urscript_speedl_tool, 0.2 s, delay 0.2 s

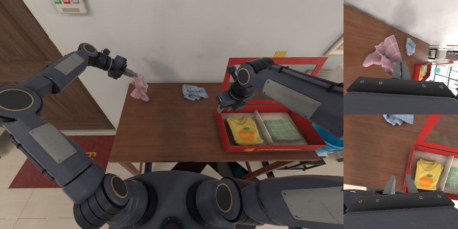R 224 434 340, 0 98 21, 96 -5 27, 30. L -199 442 575, 70 67 26, 69 -72 1, 2. Base. Head 0 54. Camera 651, 0 81 58, 100 0 0

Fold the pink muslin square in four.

speedl(in_tool([-0.034, 0.021, 0.000, 0.00, -0.03, -0.10]), a=5) # right
rq_move(186) # right
speedl(in_tool([-0.076, 0.174, -0.013, 0.04, 0.00, 0.01]), a=5) # left
rq_move(255) # left
set_base([0.000, 0.000, 0.00])
set_head([0.00, 0.00])
